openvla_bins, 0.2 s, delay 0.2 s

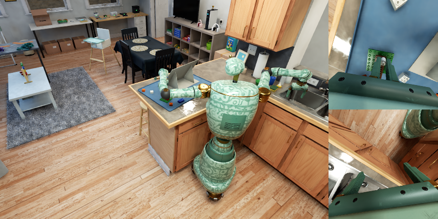R 1145 -117 1686, 0 80 60, -99 -8 10, 110. L -10 -177 1932, -1 80 60, 60 -47 65, 14. Base. Camera 1098, 0 -80 -60

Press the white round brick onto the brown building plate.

128 128 128 128 128 128 255 127 127 128 128 128 128 117 128 128 128
